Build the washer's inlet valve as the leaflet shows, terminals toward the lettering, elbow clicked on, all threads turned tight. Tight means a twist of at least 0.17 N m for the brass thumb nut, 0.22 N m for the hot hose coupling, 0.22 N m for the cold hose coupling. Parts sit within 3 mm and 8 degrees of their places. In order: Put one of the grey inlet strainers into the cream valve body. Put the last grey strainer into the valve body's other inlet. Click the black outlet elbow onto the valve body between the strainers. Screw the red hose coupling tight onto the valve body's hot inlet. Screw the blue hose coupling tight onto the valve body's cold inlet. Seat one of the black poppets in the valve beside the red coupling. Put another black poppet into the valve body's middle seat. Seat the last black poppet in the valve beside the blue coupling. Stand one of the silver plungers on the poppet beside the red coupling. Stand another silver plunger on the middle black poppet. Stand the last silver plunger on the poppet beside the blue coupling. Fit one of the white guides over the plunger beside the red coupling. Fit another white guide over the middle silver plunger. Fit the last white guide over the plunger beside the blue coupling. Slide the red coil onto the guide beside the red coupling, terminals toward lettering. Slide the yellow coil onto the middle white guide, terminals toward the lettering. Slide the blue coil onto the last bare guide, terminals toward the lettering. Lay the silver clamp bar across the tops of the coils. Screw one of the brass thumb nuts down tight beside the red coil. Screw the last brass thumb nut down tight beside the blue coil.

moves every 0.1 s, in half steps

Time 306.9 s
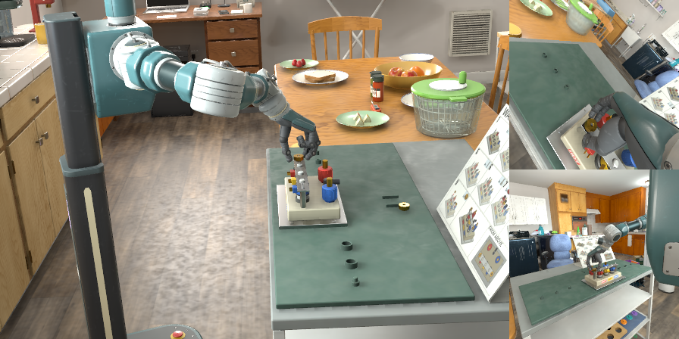C521 R520651673499600499589501546031t515523624i523570625m506570625r490541565l478539560e475583585

R499496503504420499500
R498498501504424499500
R500498500502428499500
R501496502502428499500
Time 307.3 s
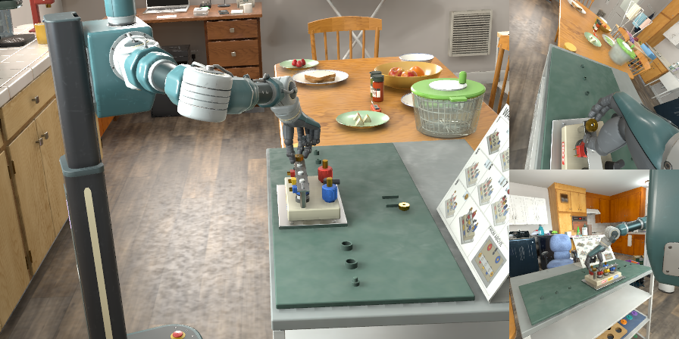C521 R520651673500600500552500586031t515524624i523570625m506570625r490540566l478539560e471583582

R499496503502428499500
R498498501502424499500
R496498501502416499500
R497500503500410500500
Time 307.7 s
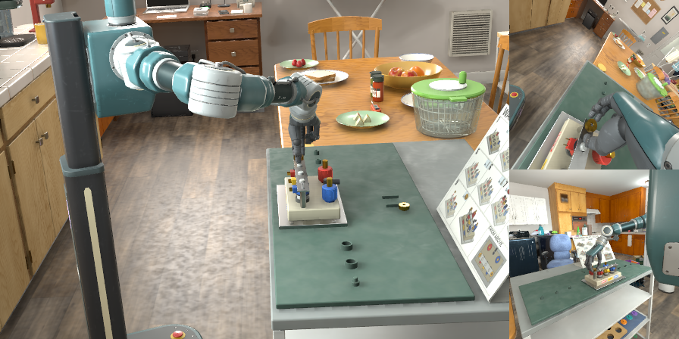C521 R520651673500600500499500600031t515524624i523570625m506570625r490540566l478539560e476583586

R499498503500400500500
R498498501500392500500
R496498501500388500500
R496500501500388500500
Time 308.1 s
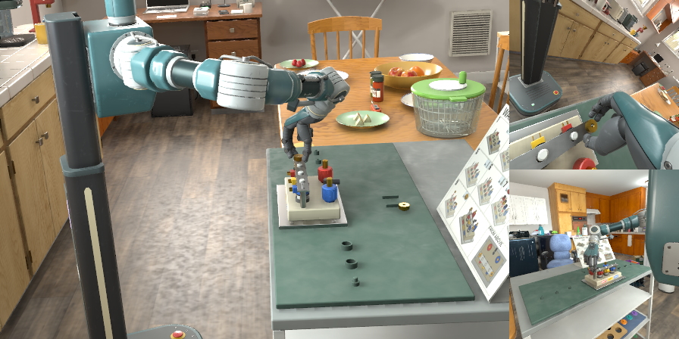C521 R520650673501600501431500572031t515524624i523570625m506570625r490540566l478539560e490583597

R498500501500388500500
R497500499497388499500
R498500501497386499500
R498500501497386499500
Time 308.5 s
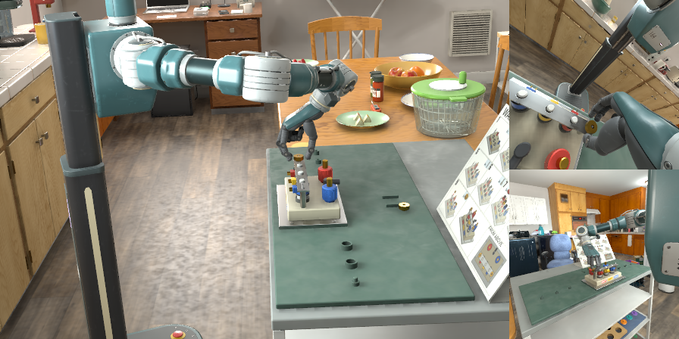C521 R520650674500600502400500500031t515524624i523570625m506570625r490540566l478539560e502584612

R500500500497388499500
R500498500497388499500
R498498501497388499500
R498500501499390496500
